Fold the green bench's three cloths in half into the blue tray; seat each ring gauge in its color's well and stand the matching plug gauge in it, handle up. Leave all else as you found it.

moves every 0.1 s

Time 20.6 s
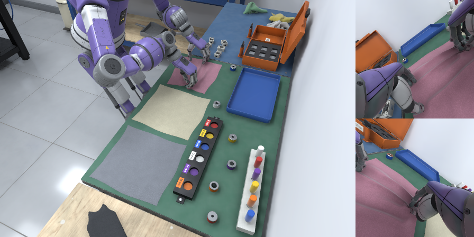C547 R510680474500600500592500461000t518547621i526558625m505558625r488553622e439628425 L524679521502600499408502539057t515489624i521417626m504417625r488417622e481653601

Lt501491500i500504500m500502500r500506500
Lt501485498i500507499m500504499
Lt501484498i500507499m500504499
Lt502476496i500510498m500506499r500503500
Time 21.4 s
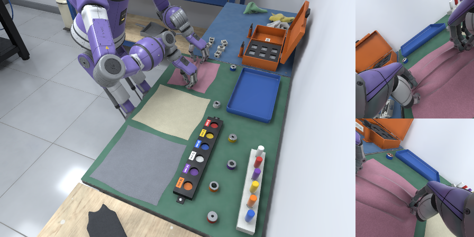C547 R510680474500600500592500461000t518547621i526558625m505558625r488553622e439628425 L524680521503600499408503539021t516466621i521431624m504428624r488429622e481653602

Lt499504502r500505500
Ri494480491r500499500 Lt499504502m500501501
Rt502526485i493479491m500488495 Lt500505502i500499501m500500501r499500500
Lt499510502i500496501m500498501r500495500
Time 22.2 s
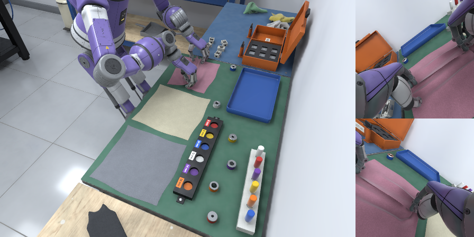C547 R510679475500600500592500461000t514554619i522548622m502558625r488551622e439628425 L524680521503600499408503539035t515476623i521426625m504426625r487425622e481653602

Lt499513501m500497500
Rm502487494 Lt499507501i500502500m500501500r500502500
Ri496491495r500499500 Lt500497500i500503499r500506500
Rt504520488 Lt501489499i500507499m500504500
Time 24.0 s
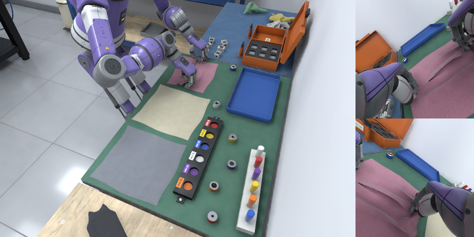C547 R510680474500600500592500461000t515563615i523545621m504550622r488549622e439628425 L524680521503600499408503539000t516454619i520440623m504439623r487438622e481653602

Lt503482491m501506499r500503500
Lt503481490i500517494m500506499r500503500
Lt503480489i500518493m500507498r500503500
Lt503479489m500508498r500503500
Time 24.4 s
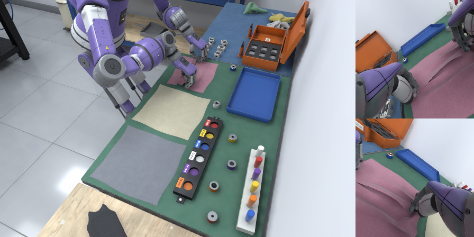C547 R510680474500600500592500461000t515563615i523545621m504550622r488549622e439628425 L524680521503600499408503539000t517453619i522441624m504441623r487442622e481653602

Li498519493
Lt502478488m500508497r500502500
Li498520492
L500502500500500500500t504477488m501508497r500502500
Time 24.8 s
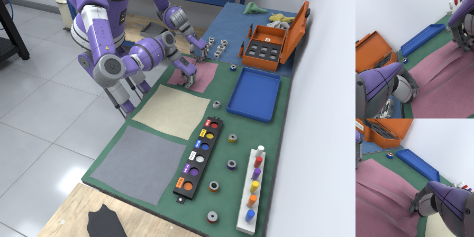C547 R510680474500600500592500461000t515563615i523545621m504550622r488549622e439628425 L524680521503600499408503539000t515453620i519441625m503443624r487444622e481653602

hold
Lt505476487i502521491
Rt504510493 Lm501508496r500501500
Li500522491
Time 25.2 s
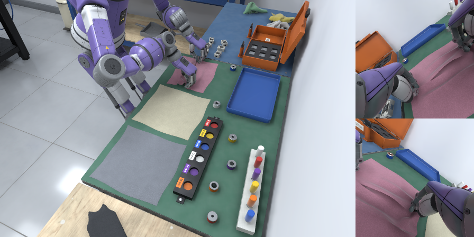C547 R510680474500600500592500461000t515563615i523545621m504550622r488549622e439628425 L524680521504600499408504539000t517452620i524441625m504443624r487446622e481653602

L500503500
Lt502477487
Lm500508497
Rt504510494 Lt502479489i497519492r500501500
R500497500t503502499i497495497m501497499r500502500 L500502500t501485493i498516494m500506498
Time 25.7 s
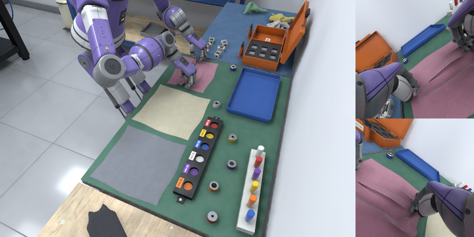C547 R510680474500600500592500461000t515563615i523545621m504550622r488549622e439628425 L524680521504600498408504539000t516452620i521441625m504443624r487446622e481653602

R500495500t501487506i498503501m500503501r500505500 L500501500t502489495i499514495m500505498
R501493499t500473509i500512503m500509502r500510500 Lt502492497i500513496m500504499
R501493499t501475509i501510503m500506502r500506500 Lt501493498i499512496
R500494500t501471509i500515503m500511502r500509500 Lt501494498i499511496m500503499
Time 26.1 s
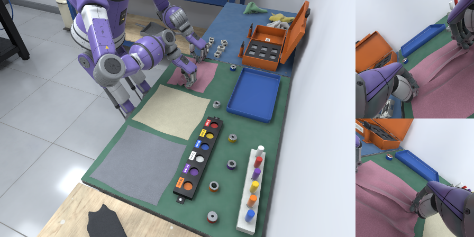C547 R510678474500600500592500461000t514560615i522547622m504551623r488557621e439628425 L524679521503600499408504539000t516453621i521441626m504443625r487447622e481653602

R498496501500500499500t501474510i500511504m500508503r500503500 Lt501495498i499510496r500501500
R498496501t501469510i500517504m500514503r500507500e500496498 Li499510497
R498497500t501474510i501513504m500509503r500501500 Lt501496499i500509497
R498496500499500499500t501468510i500518504m500514503r500505500
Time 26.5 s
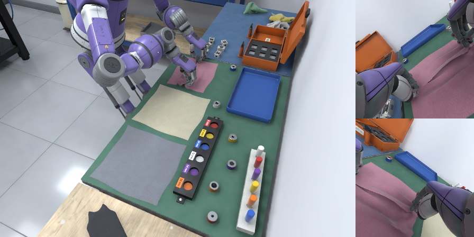C547 R509676475501600500592499461000t514559614i521548621m504553622r488563621e439626424 L524679521503600499408504539000t516453621i521441626m504443625r487448622e481653602

R498497500t500473509i501514505m500508503r500498500 Lt501496499
R498496501t500467509i502519506m500512503r500504500 Lm500502499
R498496500500500499500t499472509i502515507m500508503r500498500
R498496500t499468508i503520507m500512503r500505500
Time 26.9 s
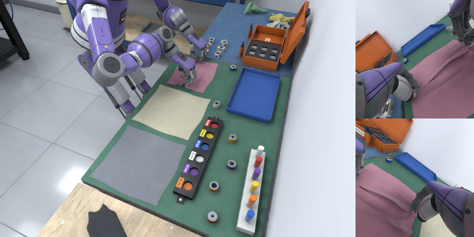C547 R508674475502600499592497461000t514555614i522550622m503556623r488565621e439626424 L524679521503600499408504539000t516454622i521442626m504443625r487448622e481653602

R498497500t498464508i503523506m500511502r500509500
Rt500475502i500519501m500516501r500515500
Rt501482501i499517499m500517500r500515500
Rt501489501i498511499m501514500 Lt500497499
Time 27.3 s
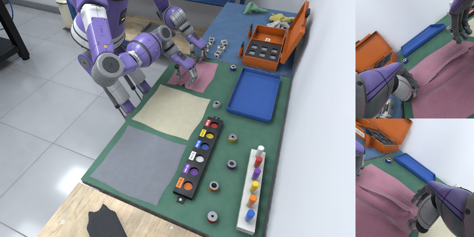C547 R508673475503600499592497461046t513516622i523578627m503576625r488579622e438626424 L524679521503600499408504539000t516454622i521441626m504443625r487448622e481653602

Rt501494501
Rt501498501i499501499
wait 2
Rt501501501i499500499
Li499508497
hold
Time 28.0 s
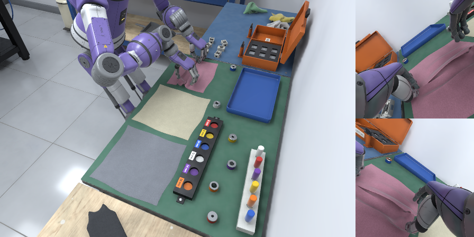C547 R508673475503600499592497461057t515511624i521583625m504583625r488583622e438626424 L524679521503600499408504539000t515454622i521442626m504444625r487448622e481653602

hold
R500502500t500502500i500499500r500497500
R500505501t500507500i500496500m500498500r500495500
R500507501t500505500i500495500m500495500
R500507501t500505500i500495500r500495500
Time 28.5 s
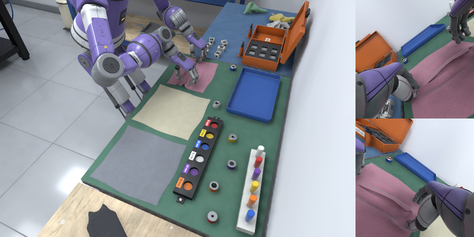C547 R508675475503600499592497461049t515516624i521579625m504581625r488579622e438627424 L524679521503600499408504539000t515454622i521442626m504444625r487448622e481653602

R500506500i500496500m500495500
R500506500t500501500i500499500m499500500
R500505500t500506500i500497500m500499500r500499500
R500504500t500499500i500499500r500499500
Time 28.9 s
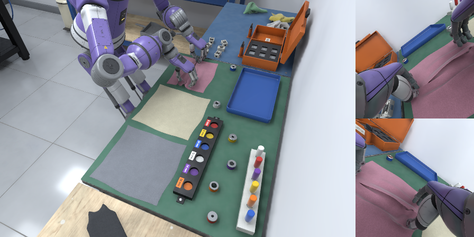C547 R508677475503600499592497461043t515519624i521576625m504578625r488576622e437628425 L524679521503600499408504539000t515454622i521442626m504444625r487448622e481653602

R500504500t500504500i500497500m500498500r500495500
R500504500t500499500i500499500r500499500
R500504500t500503500i500499500r500497500
R500503500t500499500m500498500r500502500
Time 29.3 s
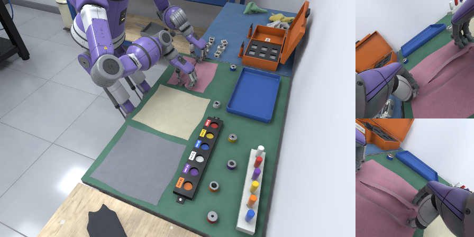C547 R508679475503600499592497461039t515520624i521574625m504576625r488573622e437628425 L524679521503600499408504539000t515454622i521442626m504444625r487448622e481653602

R500503500
R500503500
R500503500
Rt500501500i500498500m500498500r500498500
Rt500504500m500499500r500494500
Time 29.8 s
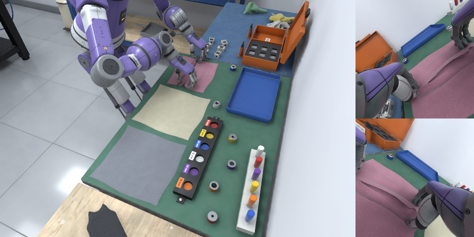C547 R508680475503600499592497461038t515520624i521573625m504574625r488574622e437628425 L524679521503600499408504539000t515454622i521442626m504444625r487448622e481653602

Rt501508499i500496500m500498500
R500502500499500499500t501512498i500494499m500497499r500496500
Rt501512498r500498500
Rt501511498i500496499m500497499r500498500
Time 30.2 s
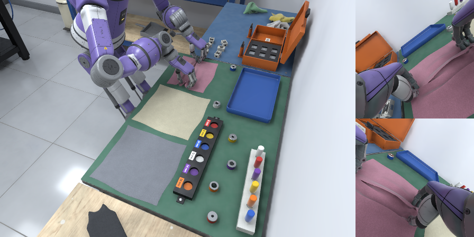C547 R508680475503600499592497461027t515527623i521567624m504571624r488569622e437629425 L524679521503600499408504539000t515454622i521442626m504443625r487448622e481653602

Rt501508499i500497500m500497500r500497500
Rt501504499i500498500
Rt500504499i500497500m500498500r500497500
Rm500498500r500497500
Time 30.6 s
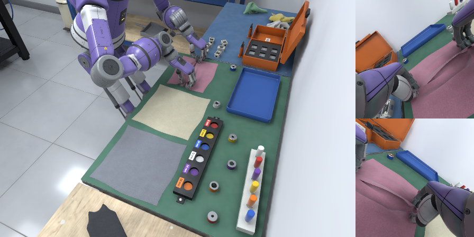C547 R508680475503600499592496461019t516533622i521565624m504568624r488566622e437629425 L524679521503600499408504539000t515454622i521442626m504443625r487448622e481653602

Rt500504500m500498500
R500501500i500497499m500498500r500498500
Rt500504499m500498500r500498500
Rt500504499i500497500m500497500r500498500
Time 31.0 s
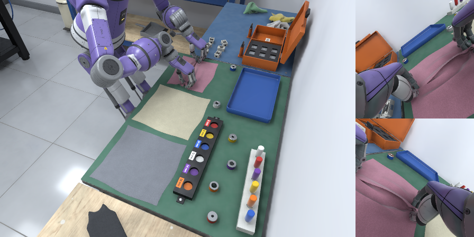C547 R508680475503600499592496461012t516536622i521562624m504565624r488562622e437629425 L524679521503600499408504539000t515454622i521442626m504443625r487448622e481653602

hold
Rt500503500i500498500r500499500
Rt500504500i500497500m500497500r500498500
Ri500497499
Rt500504499i500497499m500497500r500498500
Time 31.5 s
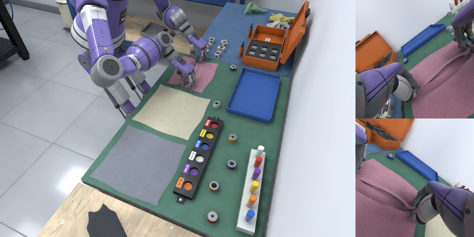C547 R508680475503600498592496461009t516538622i521560624m504563625r488560622e437629425 L524679521503600499408504539000t515454622i521442626m504443625r487448622e481653602

Rt500505498i500497499m500497499r500497500
Rr500498500
hold
hold
Rm500498500
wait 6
R500500500 L500501500
R500499500 L500500500
R500497500i500497499 L500498500
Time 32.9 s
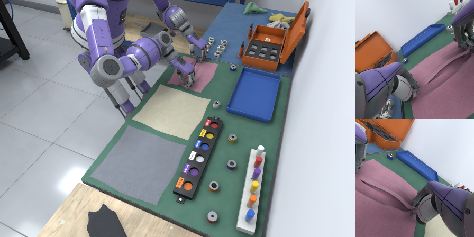C547 R508680475503600498592496461005t515540622i521559624m504561625r488557622e437629425 L524679521503600499408504539000t515454622i521442626m504443625r487448622e481653602

R500495500 L501495500
R500493499 L502493499
R500492500r500499500 L502492499
R500493500 L501493499
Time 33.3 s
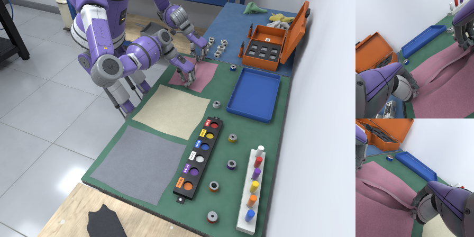C547 R508677475503600498592496461004t515540621i521558624m504560624r488557622e437628425 L524677521503600499408503539000t515454622i521442626m504444625r487448622e482653601

R500493500e504495497 L501493500
R500492500 L501492500
R500491500 L502492499
R500492500 L502492499
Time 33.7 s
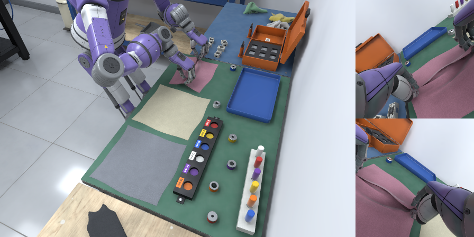C547 R508674475503600499592496461004t515540621i521558624m504560624r488557622e438626424 L525674521503600499408503539000t515454622i521442626m504444625r487448622e483653600

R500492499 L501493499
R500493500 L500494500
R500494500 L501494500
R500496500 L501495500
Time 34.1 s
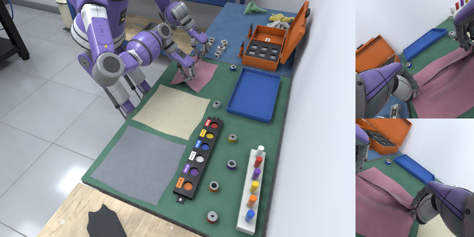C547 R508671475503600499592496461004t515540621i521558624m504560624r488557622e439626423 L525671520503600499408503539000t515454622i521442626m504444625r487448622e485653599

R500498500
R500499500
hold
hold
hold
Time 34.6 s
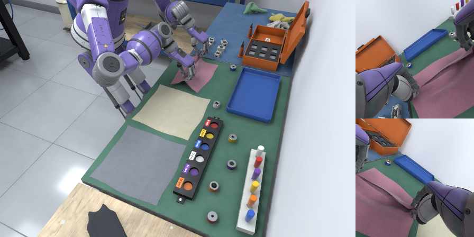C547 R508670475503600498592496461004t515540621i521558624m504560624r488557622e439625423 L525670520503600499408503539000t515454622i521442626m504444625r487448622e485653598

R500499500 L501498499
R501497500 L501496499
R501493500 L502494500
R501491499500500499500 L502491500499500499500
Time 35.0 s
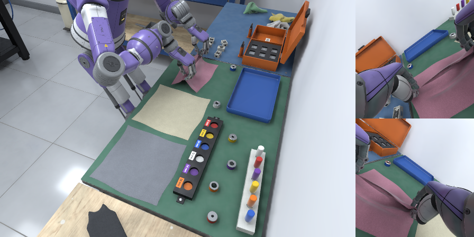C547 R508668475504600499592496461004t515540621i521558624m504560624r488557622e440625423 L526668520503600499408504539000t515454622i521442626m504444625r487448622e486653598

R501489499 L502488499
R501487499499500498500 L502487499500500498500
R502486499 L503486499500500498500e509497497
R502486499499500499500 L503486499
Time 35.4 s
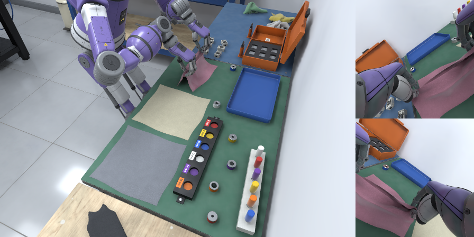C547 R509663474506600498592494461004t515540621i521558624m504560624r488557622e440624423 L527663520506600498408506539000t515454622i521442626m504444625r487448622e488652596

R502486499499500499500 L504486499499500499500
R502486499499500498500 L504486499
R502486499 L503487499499501498500
R502486499500500499500 L503486499
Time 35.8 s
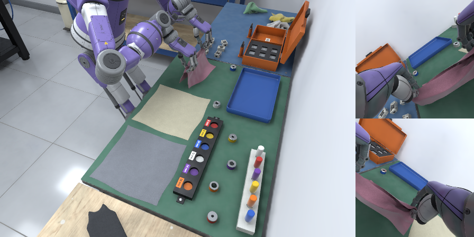C547 R510657474508600497592491461004t515540621i521558624m504560624r488557622e442622422 L528657519508600496409509539000t515454622i521442626m504444625r487448622e491651594

R502486499499500498500 L504486499500500498500
R504486499e506493498 L505486498499499498500
R506486497499500497500e506492497 L507486497499500497500
R507486497499500497500e505494498 L508486497499500497500
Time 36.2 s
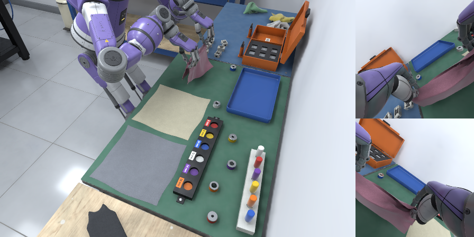C547 R512651473512599495591488461004t515540621i521558624m504560624r488557622e444619421 L531651518511599495409512539000t515454622i521442626m504444625r487448622e494650591

R508486496498500496500e504495499 L509485496498500496500
R510485496498500496500 L510485496498500495500
R510486496498500496500t501503500 L511486496498500495500
R510486496498500495500 L510486496498500496500
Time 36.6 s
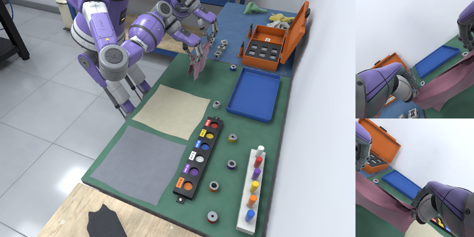C547 R516645471517598492590481462004t516541622i521558624m504560624r488557622e446617421 L535645517518598493410519538000t515454622i521442626m504444625r487448622e498649589

R509487496498500495500i499497500m500499500 L509487496498500496500
R508488496499500496500t500504499m500498500 L508488496499500497500
R506491497499500498500i499496500r500499500 L506492497499500497500
R504495498t500505499i500495499r500498500 L503495498
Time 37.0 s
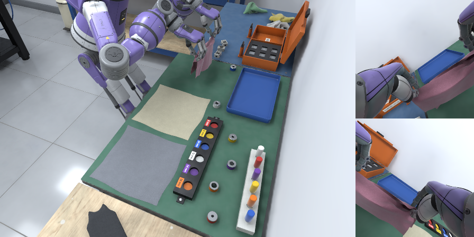C547 R519640470522597491589476462003t515541622i520558625m504559625r488556622e447616421 L539641515522597491411524538000t515454622i521442626m504444625r487448622e501648587

R502498500500500499500m500498499 L501498500
Rt501506498i500495498m500497499r500498500
hold
hold
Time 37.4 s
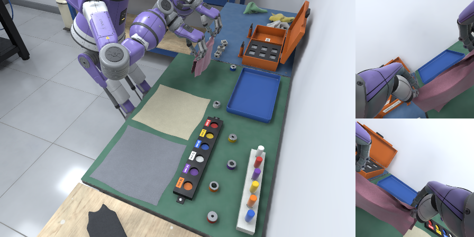C547 R519640470522597491589476462002t515541623i521558625m504557624r488554622e447616421 L539640515522597491411524538000t515454622i521442626m504444625r487448622e501647587

hold
hold
hold
R500501499 L501502499
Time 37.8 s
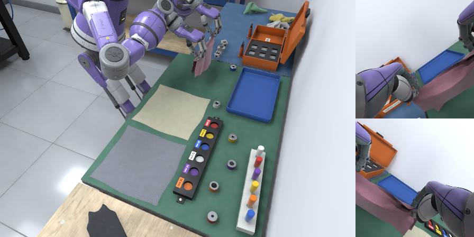C547 R519640470522597491589476462002t515541623i521558625m504557624r488554622e447616421 L539640515522597491411524538000t515454622i521442626m504444625r487448622e501647587

R501503499500500501500 L501503499500500501500
R502506499500500502500 L502506499
R503509499501500502500 L503509499501500502500
R504512498501500502500 L504512499501500503500
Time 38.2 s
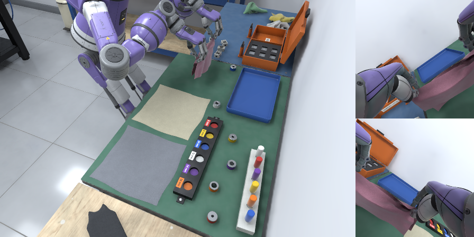C547 R520643469520598492590478462002t515541623i521558625m504557624r488554622e447616421 L540643515520598492410522538000t515454622i521442626m504444625r487448622e500648587

R504513498501500503500 L504513498501500503500
R503513499501500503500 L504513499501500503500
R502512500501500503500 L501512499501500502500
R498511501501500502500e499500499 L498510501501500502500
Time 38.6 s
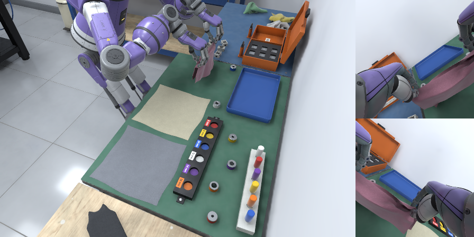C547 R521648469516598493591483462002t515541623i521558625m504557624r488554622e447618422 L540649514516598493409518539000t515454622i521442626m504444625r487448622e499649588

R494509502501500502500e497500499 L494509502501500502500
R491508503501500502500e496502499 L491508504501500503500
R490507504501500502500 L490508505501500502500e497501506
R489508505501500503500 L490508505501500502500e496501507
